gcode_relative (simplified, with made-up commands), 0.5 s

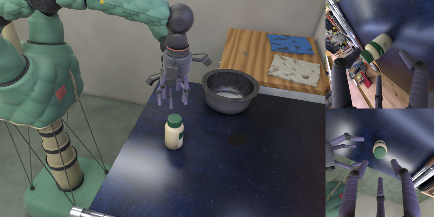R 700 -127 1132, -1 0 -100, 87 -49 -1, 61. L 671 -50 1014, 25 -72 -64, -21 61 -76, 95. Camera 848 -783 1628, -22 74 -64, 96 28 0

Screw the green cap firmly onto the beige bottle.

M2
